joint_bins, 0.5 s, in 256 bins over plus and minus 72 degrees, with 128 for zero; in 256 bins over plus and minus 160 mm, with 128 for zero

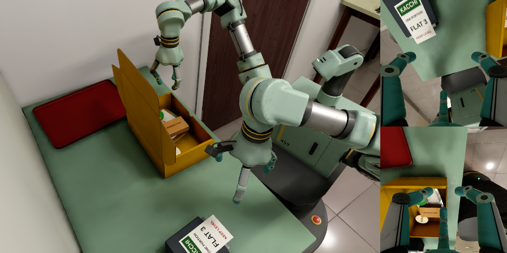R joints 14 137 -5 105 -77 107 14, 292 -458 141, 3 1 -100, -74 67 -2, 51, tips 0 -32 147, 29 17 147, -29 17 147. L joints 139 2 -110 60 -84 126 -79, 461 -11 206, 1 -1 -100, 1 -100 1, 120, tips 0 68 147, 59 -34 147, -59 -34 147. Torso joints 47. Base. Camera 832 153 768, -51 -46 -73, -71 70 4

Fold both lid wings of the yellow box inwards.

122 119 129 90 122 134 43 66 128 129 128 126 127 128 129 128 128 118 132 141 130 131 102 160 151 128 119 128 116 135 128 140 135 128 128 128 128 128
